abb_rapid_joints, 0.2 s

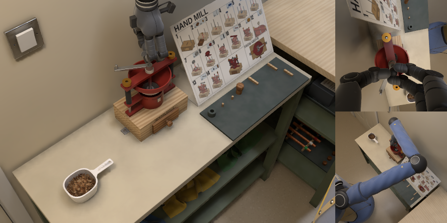R joints 115 35 -118 104 -73 16 6, 770 -197 272, 0 0 -100, -87 49 0, 0, tips 0 -12 158, 15 15 160, -15 2 158. Torso joints 706. Base. Camera 243 515 1095, 34 -53 -78, -84 -55 0
MoveAbsJ [115.4,34.7,-117.9,104.1,-72.5,16.3,6.4], vmax, fine, tool0;
g_MoveTo 0.0;
Set_thumb [0.0,-12.4,157.8];
Set_index [15.2,15.1,160.3];
Set_middle [-15.2,2.0,158.3];
Set_torso [705.8];
Set_base [0.0,0.0,0.0];

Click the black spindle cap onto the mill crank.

MoveAbsJ [114.1,34.3,-118.2,103.8,-71.9,15.0,6.0], vmax, fine, tool0;
Set_thumb [0.0,-3.3,152.7];
Set_index [15.2,-1.9,149.3];
Set_middle [-15.2,3.0,159.3];
